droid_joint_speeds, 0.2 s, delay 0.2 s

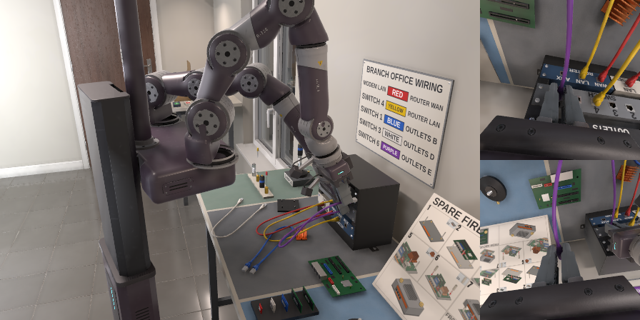R joints 36 19 22 132 -29 -19 7, 349 -361 262, 40 -10 -91, 25 97 0, 12. L joints -50 82 -12 72 141 -22 -110, 479 -231 133, 40 -11 -91, 26 97 0, 12. Torso joints 912. Base. Camera -321 -1008 735, 45 81 -38, 87 -50 -2

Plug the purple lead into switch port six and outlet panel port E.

[0.00, -0.01, 0.00, 0.01, 0.00, -0.01, -0.01, 1.00, -0.01, -0.05, 0.02, 0.08, -0.11, 0.04, 0.12, 1.00, 0.000, 0.000, 0.000, 0.00]
